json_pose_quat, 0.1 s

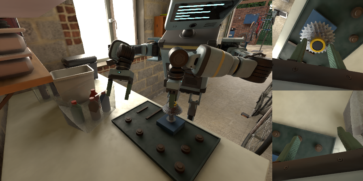R 657 -169 190, 55 8 -83, 14 -99 0, 90. L 535 60 154, 0 0 -100, 100 9 0, 48. Base. Camera 1036 187 480, -74 -49 -46, -53 85 -5
{"right": {"position": [0.657, -0.169, 0.190], "rotation": [0.020, -0.954, -0.070, -0.292], "gripper": 0.090}, "left": {"position": [0.535, 0.060, 0.154], "rotation": [0.000, 0.675, 0.738, 0.001], "gripper": 0.048}, "base": [0.000, 0.000, 0.000]}

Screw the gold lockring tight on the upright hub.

{"right": {"rotation": [0.021, -0.954, -0.070, -0.292]}, "left": {"position": [0.535, 0.060, 0.155], "rotation": [0.000, 0.664, 0.748, 0.001]}}
